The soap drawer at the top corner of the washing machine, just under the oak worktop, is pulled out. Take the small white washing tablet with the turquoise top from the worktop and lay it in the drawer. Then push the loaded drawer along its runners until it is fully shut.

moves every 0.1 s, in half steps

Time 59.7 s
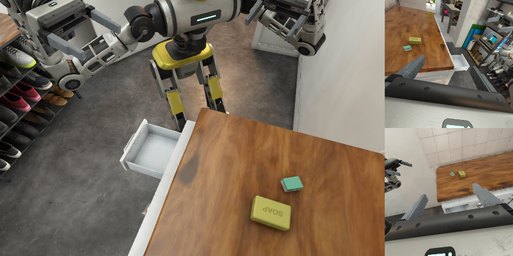C555 R452569354587528459460493409110e395624390 L550580384440533427422500563110e617624437

hold
R502506498
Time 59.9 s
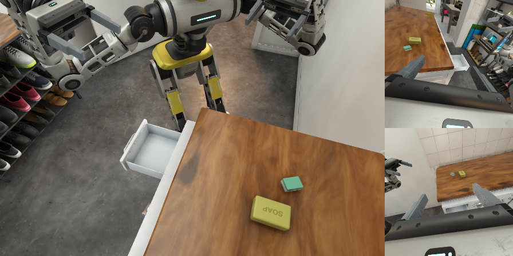C555 R452569354587528459460493409110e395624390 L550580384440533427422500563110e617624437

R506516492
R514534480
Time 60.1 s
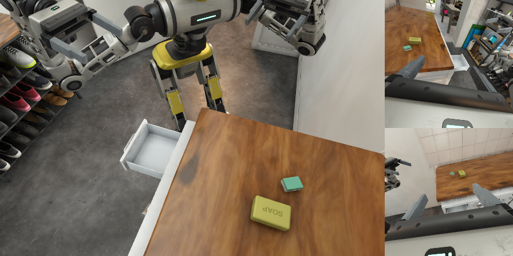C555 R453572353587528459460493409110e396625390 L550580384440533427422500563110e617624437

R522552468
R532568460
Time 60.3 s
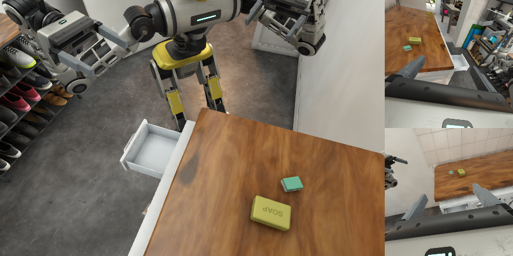C555 R456578349587528459460493409110e398630391 L550580384441533427422500563110e617624437

R543576453
R556574450
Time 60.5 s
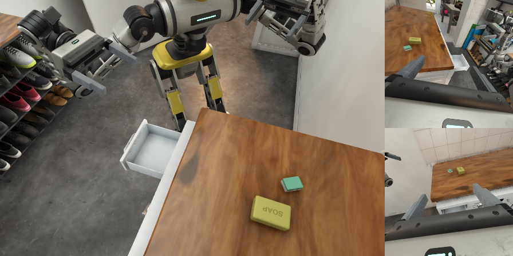C555 R461587343587528459460493409110e400636393 L550580384441533427422500563110e617624437

R565570450500500500497
R573560453
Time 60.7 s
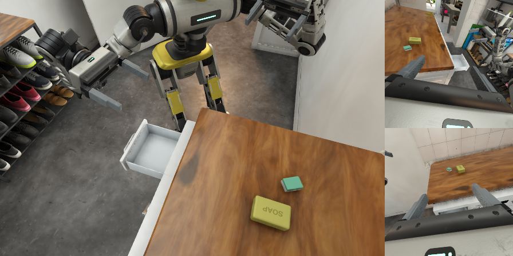C555 R469594338587528460460493409107e402639394 L550580384441533427422500563110e617624437

R582552455500500500495
R589544457500502502500
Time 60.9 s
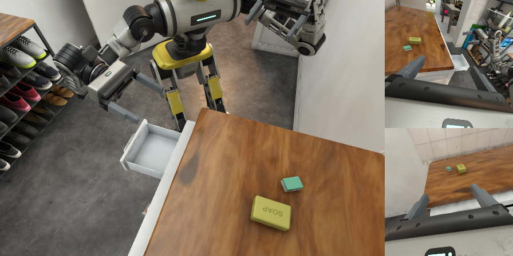C555 R479600333587528460460493409102e402639393 L550580384441533427422500563110e617624437

R593536458502506502495
R588526462507510503500
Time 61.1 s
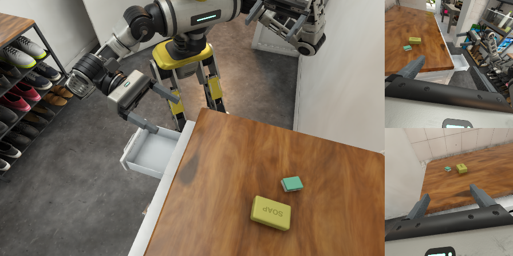C555 R489603329586530458458494409097e402636390 L550580384441533427422500563110e617624437

R576520466510514506500
R567516470510516506496e508442445
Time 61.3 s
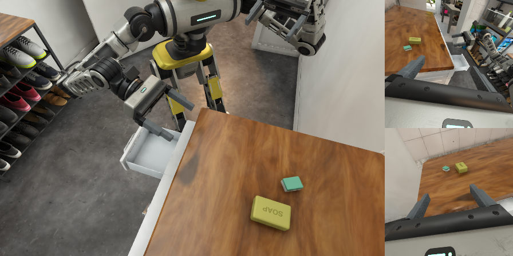C555 R497606325583534455453496412093e401628384 L550580384441533427422500563110e617624437

R563514471512518508500e543484435
R561510472514520509500e572512428
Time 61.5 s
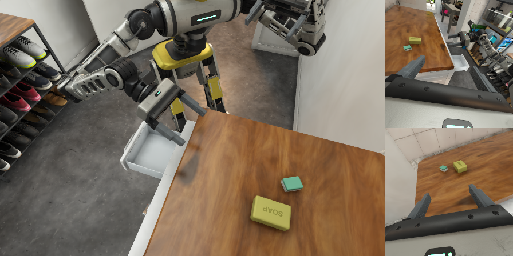C555 R504607322579538451448499415093e405626378 L550580384441533427422500563110e617624437

R564508473517524511495e589512424
R568508474519528512500
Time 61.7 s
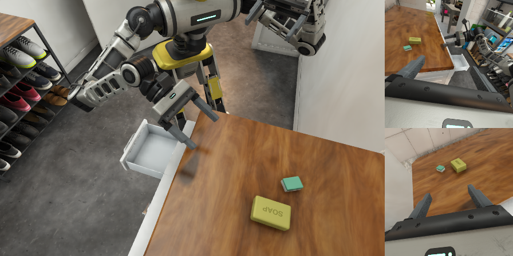C555 R511608320572545447440502420088e415628369 L550580384441533427422500563110e617624437

R570506474519530512496
R572506473519530512500
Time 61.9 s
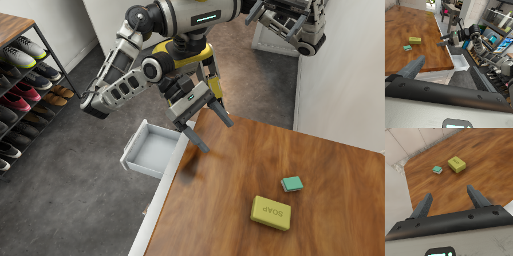C555 R519609317564552443431505428084e427627361 L550580383441533427422500563110e617624437

R570506476522530514496
R571504478522528514500
